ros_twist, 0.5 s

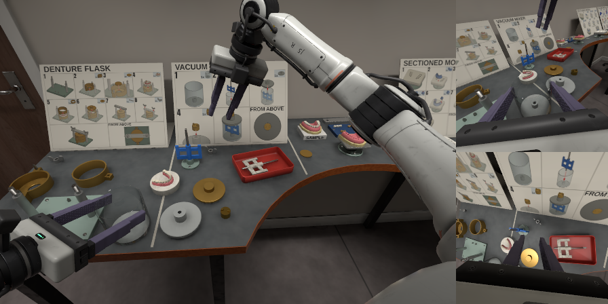R 627 -300 195, 32 19 -93, -37 -88 -30, 40. L 530 8 76, 50 -78 -38, -84 -54 0, 95. Base. Head -30 37. Camera 145 -44 465, 69 -40 -60, -50 -86 0

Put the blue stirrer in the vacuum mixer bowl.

right_twist: {linear: {x: 0.086, y: 0.127, z: -0.026}, angular: {x: -0.42, y: -0.15, z: 0.53}}
right_gripper: {position: 0.040}
left_twist: {linear: {x: 0.000, y: 0.000, z: 0.000}, angular: {x: 0.00, y: 0.00, z: 0.00}}
left_gripper: {position: 0.085}
cmd_vel: {linear: {x: 0.000, y: 0.000}, angular: {z: 0.000}}
head: {pan: 0.00, tilt: 0.00}
